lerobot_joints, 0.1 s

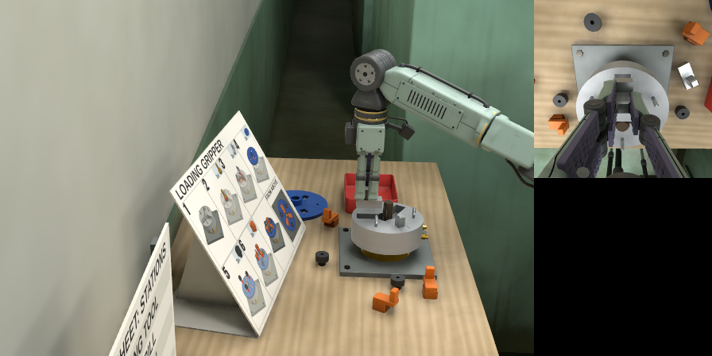R joints -83 110 72 89 -110 -107 -30, 639 293 1009, 0 0 -100, 31 -95 0, 13. Torso joints 586. Base. Camera 291 1678 1656, 34 -85 -40, -93 -38 0
{"j1.pos": -83.4, "j2.pos": 109.6, "j3.pos": 72.0, "j4.pos": 88.9, "j5.pos": -110.1, "j6.pos": -107.1, "j7.pos": -29.6, "grip.pos": 11, "t1.pos": 586.5, "forward.pos": 0.0, "left.pos": 0.0, "turn_left.pos": 0.0}

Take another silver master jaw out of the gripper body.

{"j1.pos": -82.5, "j2.pos": 110.7, "j3.pos": 71.2, "j4.pos": 86.7, "j5.pos": -110.4, "j6.pos": -108.6, "j7.pos": -29.0, "grip.pos": 6, "t1.pos": 586.5, "forward.pos": -0.1, "left.pos": 0.2, "turn_left.pos": 0.0}
